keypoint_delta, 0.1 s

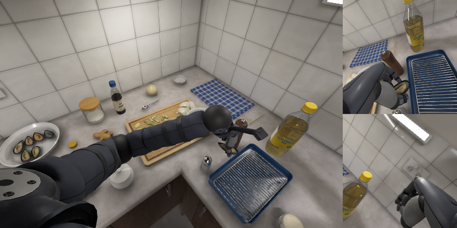R 524 333 265, 24 91 32, 56 -40 73, 0, tips 21 44 80, 17 48 125, 6 44 74, -10 40 66, -22 39 60. L 214 504 311, 12 97 -23, -58 -12 -81, 17, tips 16 -26 125, 15 -70 126, 7 -44 66, -10 -42 58, -22 -41 53. Base. Head 25 46. Camera 650, 0 72 70, 100 0 0

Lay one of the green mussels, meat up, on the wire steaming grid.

R500500500499500500499500500t500500500i500499500m500500501r500500500l500500500 L553510485509502511496498484t501493499i501508499m500500499r500500500l501500499 B500500500 E500500
